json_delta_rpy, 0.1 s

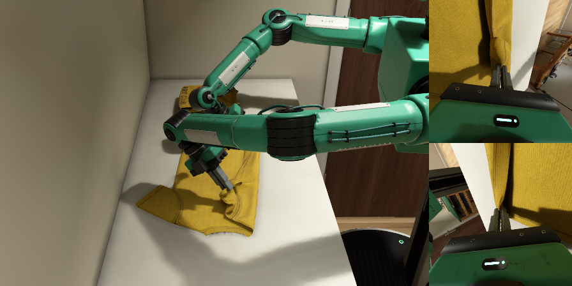R 544 -31 36, -71 -5 -70, 70 5 -71, 3. L 588 254 60, -63 23 -75, -70 25 66, 4. Base. Camera 492 1264 862, 11 -83 -54, -99 -12 -1

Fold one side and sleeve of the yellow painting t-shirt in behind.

{"right": {"grip": 0.01}, "left": {"position": {"x": -7.7, "y": 0.2, "z": 10.5}, "rotation": {"roll": -0.4, "pitch": -1.9, "yaw": 2.2}, "grip": 0.01}}
